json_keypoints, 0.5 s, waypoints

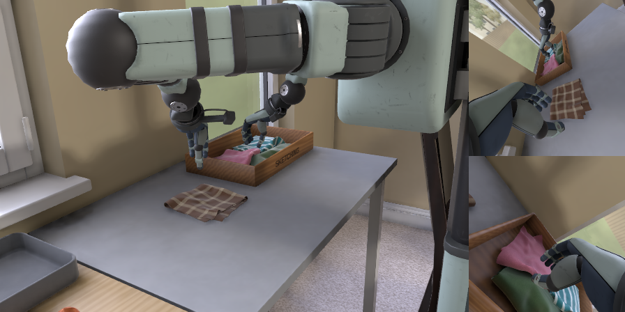R 531 -274 829, 16 -2 -99, 99 3 16, 26, tips 12 21 105, 18 58 106, 3 59 106, -11 59 102. L 428 95 912, 5 -8 -100, -54 84 -9, 40, tips 12 -13 104, 18 -66 105, 3 -65 106, -10 -66 102. Base. Camera -142 781 1223, 54 -77 -33, -83 -56 -4
{"right": {"points": [511.8, -272.1, 947.1, 508.3, -274.9, 825.0, 553.2, -273.6, 832.2], "thumb": [12.2, 20.5, 104.7], "index": [17.7, 58.5, 105.7], "middle": [3.4, 58.8, 105.5], "ring": [-10.9, 58.8, 102.2]}, "left": {"points": [422.2, 104.5, 1031.4, 411.8, 120.0, 909.1, 443.8, 69.7, 914.7], "thumb": [12.1, -13.1, 104.5], "index": [17.6, -65.7, 105.1], "middle": [3.4, -65.4, 105.6], "ring": [-10.4, -66.2, 102.2]}, "base": [0.0, 0.0, 0.000]}

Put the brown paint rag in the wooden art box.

{"right": {"points": [510.7, -261.3, 982.1, 493.8, -266.4, 859.4, 554.6, -257.2, 866.3], "thumb": [12.6, 11.2, 104.7], "index": [17.7, 67.7, 105.1], "middle": [3.4, 67.2, 105.5], "ring": [-10.3, 68.1, 102.2]}, "left": {"points": [422.1, 103.9, 1031.5, 411.6, 119.5, 909.3, 443.7, 69.2, 914.8], "thumb": [12.2, -12.9, 104.5], "index": [17.5, -65.8, 105.1], "middle": [3.4, -65.5, 105.5], "ring": [-10.4, -66.6, 102.2]}, "base": [-0.7, 0.4, 0.000]}
